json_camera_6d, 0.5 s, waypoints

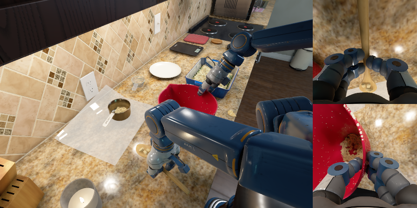R 190 -54 724, -52 69 51, 54 -20 82, 1, tips 0 -13 116, 15 10 120, -15 11 120. L 20 192 557, 1 74 68, -71 48 -52, 1, tips 0 13 108, 15 -10 113, -16 -10 111. Camera 1491, 1 -75 -66
{"right": {"position": [0.190, -0.054, 0.724], "rotation": [-0.664, -0.699, 0.266, 0.540, -0.201, 0.817], "gripper": 0.001, "thumb": [0.000, -0.013, 0.116], "index": [0.015, 0.010, 0.120], "middle": [-0.015, 0.011, 0.120]}, "left": {"position": [0.020, 0.192, 0.557], "rotation": [0.707, 0.476, -0.523, -0.707, 0.482, -0.517], "gripper": 0.001, "thumb": [0.000, 0.013, 0.108], "index": [0.015, -0.010, 0.113], "middle": [-0.016, -0.010, 0.111]}}

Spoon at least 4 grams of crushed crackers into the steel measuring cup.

{"right": {"position": [0.191, -0.055, 0.724], "rotation": [-0.664, -0.699, 0.266, 0.539, -0.200, 0.818], "gripper": 0.000, "thumb": [0.000, -0.007, 0.113], "index": [0.014, 0.008, 0.118], "middle": [-0.014, 0.008, 0.119]}, "left": {"position": [0.047, 0.074, 0.513], "rotation": [0.670, 0.460, -0.583, -0.739, 0.486, -0.466], "gripper": 0.000, "thumb": [0.000, 0.009, 0.105], "index": [0.015, -0.007, 0.111], "middle": [-0.015, -0.006, 0.108]}}
